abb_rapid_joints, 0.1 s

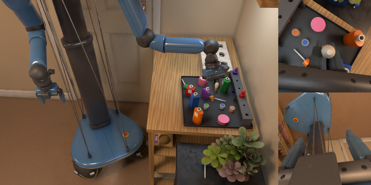R joints 8 -42 128 0 -94 12, 148 -225 920, -14 2 -99, -35 -94 3, 94. L joints 46 14 84 24 -80 126, 496 522 966, 49 -6 -87, -13 -99 -1, 15. Torso joints 830. Base. Camera 1098 -107 1821, -65 25 -72, 40 91 -5
T_ROB_R: MoveAbsJ [8.1,-42.0,128.1,0.0,-94.1,12.3], vmax, fine, tool0;
T_ROB_R: g_MoveTo 94.0;
T_ROB_L: MoveAbsJ [46.3,13.9,84.3,23.8,-80.2,125.7], vmax, fine, tool0;
T_ROB_L: g_MoveTo 14.7;
Set_torso [830.1];
Set_base [0.0,0.0,0.0];

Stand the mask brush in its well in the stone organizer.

T_ROB_R: MoveAbsJ [8.0,-42.0,128.1,0.1,-94.1,12.4], vmax, fine, tool0;
T_ROB_L: MoveAbsJ [52.0,10.9,91.9,22.4,-83.1,130.9], vmax, fine, tool0;
T_ROB_L: g_MoveTo 8.3;
